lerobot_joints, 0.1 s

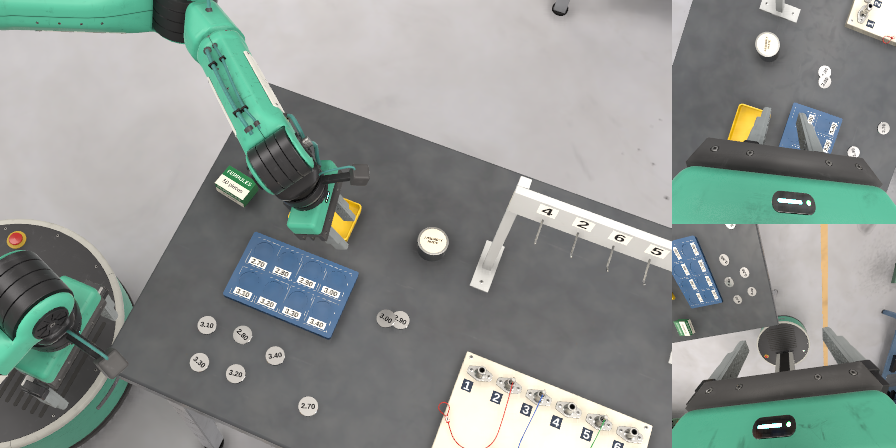R joints 100 30 -77 97 -79 106 -110, 568 -107 298, 0 0 -100, 0 -100 0, 110. L joints 71 35 -65 83 52 -87 50, 763 253 116, 42 10 -90, 16 -99 -4, 39. Torso joints 629. Camera 959 -246 1272, -16 39 -90, 92 39 0
{"right_j1.pos": 99.7, "right_j2.pos": 30.0, "right_j3.pos": -77.5, "right_j4.pos": 97.1, "right_j5.pos": -79.3, "right_j6.pos": 106.0, "right_j7.pos": -110.4, "right_grip.pos": 100, "left_j1.pos": 71.3, "left_j2.pos": 35.2, "left_j3.pos": -64.8, "left_j4.pos": 83.2, "left_j5.pos": 51.7, "left_j6.pos": -87.0, "left_j7.pos": 50.2, "left_grip.pos": 35, "t1.pos": 629.0}

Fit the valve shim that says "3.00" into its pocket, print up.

{"right_j1.pos": 99.7, "right_j2.pos": 30.0, "right_j3.pos": -77.4, "right_j4.pos": 97.1, "right_j5.pos": -79.2, "right_j6.pos": 106.0, "right_j7.pos": -110.4, "right_grip.pos": 100, "left_j1.pos": 71.0, "left_j2.pos": 28.9, "left_j3.pos": -66.4, "left_j4.pos": 76.0, "left_j5.pos": 44.8, "left_j6.pos": -81.6, "left_j7.pos": 52.3, "left_grip.pos": 35, "t1.pos": 629.1}
